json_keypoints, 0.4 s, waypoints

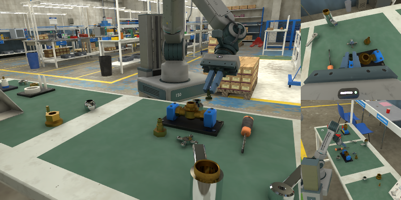R 511 -227 135, 23 -70 -67, -95 -32 0, 11. Base. Camera 964 -731 325, -80 51 -32, 54 84 -4
{"arm": {"points": [483.6, -142.9, 215.3, 525.7, -222.4, 134.5, 496.7, -232.1, 134.6]}, "base": [0.0, 0.0, 0.000]}

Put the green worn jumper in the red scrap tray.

{"arm": {"points": [568.2, -109.1, 207.9, 619.2, -179.4, 124.5, 601.8, -189.3, 124.6]}, "base": [-0.2, 0.0, 0.000]}
